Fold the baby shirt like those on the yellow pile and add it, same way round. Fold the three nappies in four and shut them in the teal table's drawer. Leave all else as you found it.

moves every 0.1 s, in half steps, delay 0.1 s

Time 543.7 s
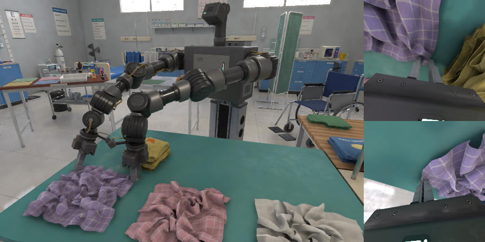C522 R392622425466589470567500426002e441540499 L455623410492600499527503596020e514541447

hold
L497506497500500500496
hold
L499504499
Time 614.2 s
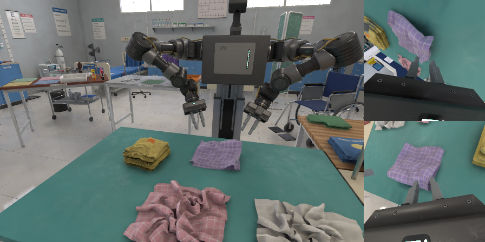C522 R521597475524576440403517483028e451504500 L572597461449577461586542471027e652507453

R493480487519484516500e520446499 L500480485530474494500
R493482487516484514500e507468504 L498482486526478495500
R495484489513484511500e496482509 L497482486524480496500
R496488491511488510500e494488508 L498486490517484496500
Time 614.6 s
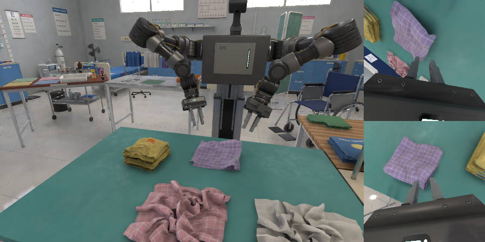C522 R520593472521585451404509474028e456492499 L572593458457585469590543494027e648497454

R499490494508492506500e497494505 L499490494512488497500
hold
R500498498
hold
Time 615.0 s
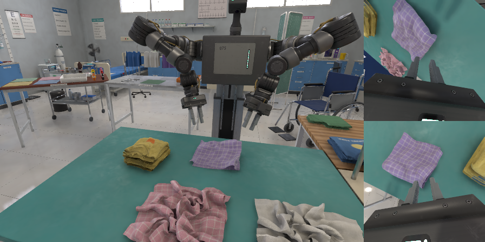C522 R519591471520588457405506468028e455490500 L572591456461588473591541505027e646493455

hold
R504502501501494504500 L498502500506494500500
R508504500501488506500e504512493 L498504500511488501500
R513504501504482509500e504518491 L496504501515482500500
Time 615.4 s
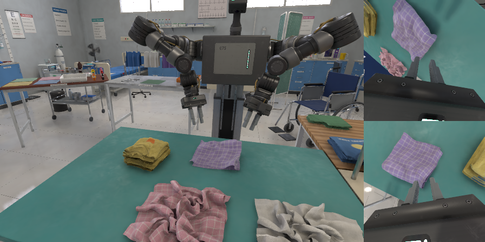C522 R519592471520588458406506468028e455490500 L572591456461588474591541506027e646493455

R515506500504480509500e500526492 L499506502516480500503
R515506500505476511500 L495508503518476499500
R516508500507474511500 L497508503521472501500
R518508499507470513500 L495508503521470501500
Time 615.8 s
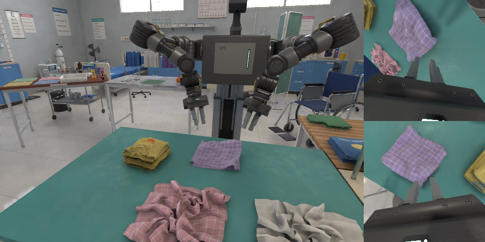C522 R521593471519591463410501456028e456494498 L571592457464591478589540522027e644493455

R520510499507470513500 L497510503523468500500
R520512499507468513500 L495512503524466498500
R520514499507466511500 L495514503524464496500
R521514501509464510500 L493514504524464496500
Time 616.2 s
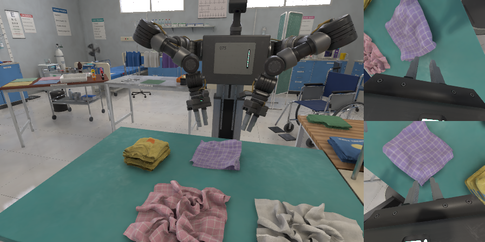C522 R525594471519594471421497439028e461494495 L571594457468593485582535545030e642494454

R521516501509466510500 L493514504524464496500
R523516500509466510500 L493516506522464496500e479512497
R523516500508466508500 L495516505521464495500e475510498
R521516501508468506500 L495516503519466493500
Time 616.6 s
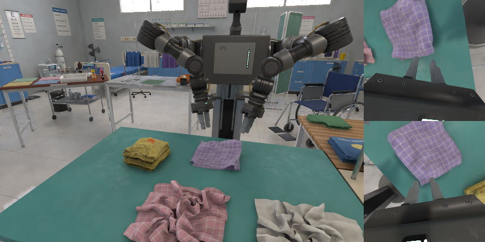C522 R529597471518596480437496423028e466495491 L569597458473596492569525568030e639497454

R519518501507470504500 L495518503519466493500
R519518501505472505500 L493518504517468494500
R518518499505474505500e533504485 L495518505517470494500
R518518499505476505500 L495516503513474495500
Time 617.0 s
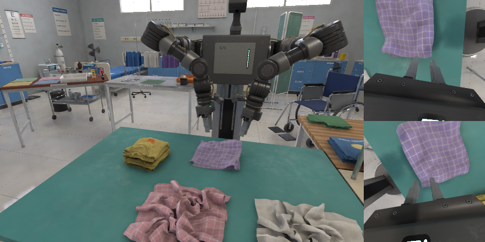C522 R533601471518598488454498411028e471496488 L568601459478598499553513584030e635500453

R516518500505478503500 L495518503511476493500
R515518500504484501500 L495518505509480494500
R511518503502488501500 L493520504507484494500
R509518502 L495520503503488497500
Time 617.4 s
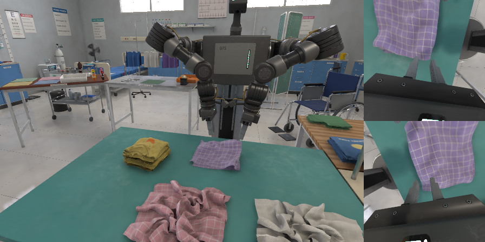C522 R536604471517598494467500406028e476498486 L567604459482598503540504592030e632503453

R509520502500496500500 L497520503501492498500
R509524502 L499522504501496498500
R507526502 L499526502501496498500e484510500
R506530500e504534493 L497530503500496498500e484516502
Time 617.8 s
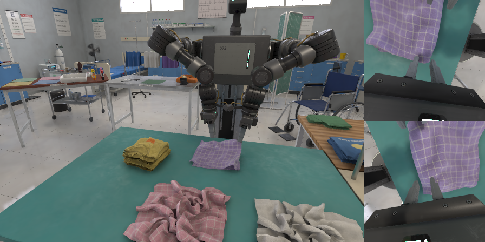C522 R538608471517599495470500405028e478501485 L566608460484599504534501594030e630506453

R506532500e499546496 L496532501500496498500
R506534500e497546497 L497534503500498498500
R504532501e503538497 L498532500500498498500
R504532501 L499532502500498498500
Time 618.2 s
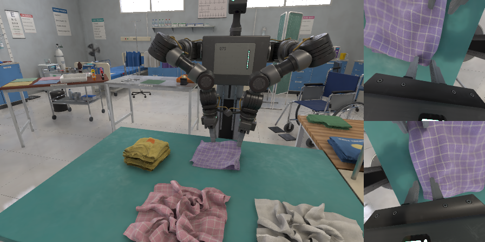C522 R539614471517598495470500405028e479508484 L566614460485599504532501595030e627510453

R505532503 L499534504500498498500
R504526501 L499526502500498498500
R502524501 L497524503
R500516502
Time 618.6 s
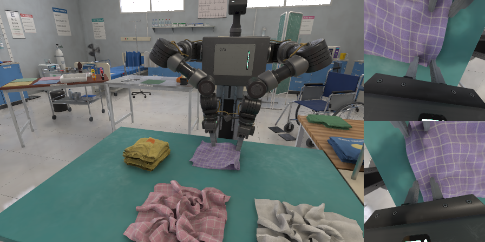C522 R540620471517598495470500405028e480514483 L565619461486599504531501595030e625515453

hold
hold
hold
L500500500
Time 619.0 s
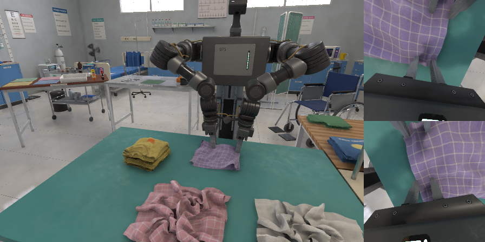C522 R540622472517598495470500405028e480515483 L565621461487599504530500595030e624516453

hold
R500502500 L500502500
R502506500 L499506502
R500502502 L495504503
R497494503 L491494504
R491480504500500502500 L489480505
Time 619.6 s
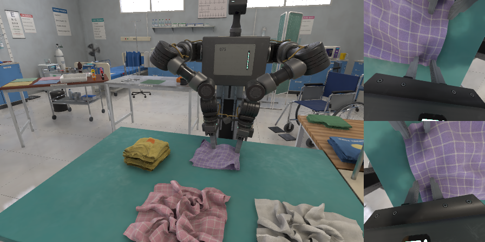C522 R540622472517598495470500405028e480516483 L565622461487599504530500595030e624517453

R487468505 L487468505
R483462506 L483462506500500502500
R479462507500500502500 L481462507
R478474510 L479474507500500502500
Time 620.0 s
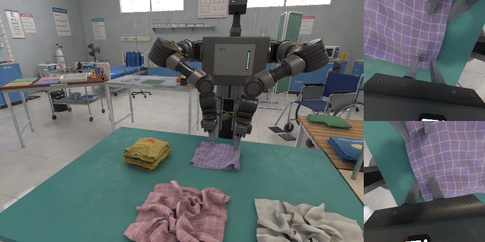C522 R538617472516599495470500405028e478512484 L562617462486599504530501595030e623514454

R477484508 L477484508500500502500
R477496508502500501500 L476496510
R475504508 L474502511500500502500
R474508511500500502500 L472508511500500502500
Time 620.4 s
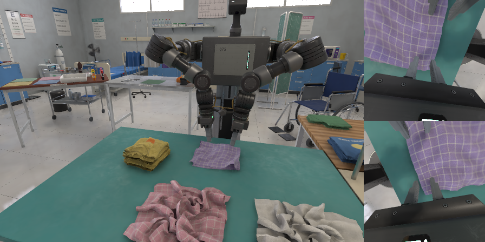C522 R534614474515599496470500405028e474509486 L558613464485599504530501595030e620512454

R476510510500500502500 L472510511
R481510507e493502504 L478510512500500502500
R487510505500500502500 L485510508e485506504
R495512503 L493512504
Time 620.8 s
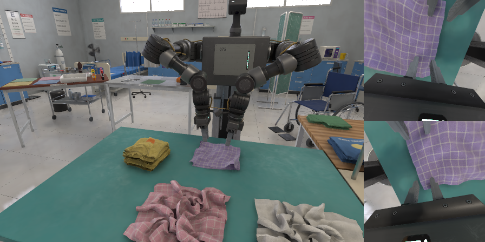C522 R529615476514599496470501405028e471509487 L553615466484599504530501595030e616514455

R499512502e494520501 L497514503
R499516502e492528502 L500518502
R498518500e492530502 L500518502
R500516500e494524501 L498516500
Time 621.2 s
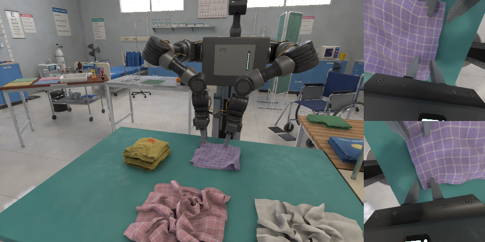C522 R528618476513599496470501405028e470512487 L552618467484599505530500595030e615516455

R500520502 L499518502
R502516501 L499516502
R502514501 L500512500
R500508500 L500510500
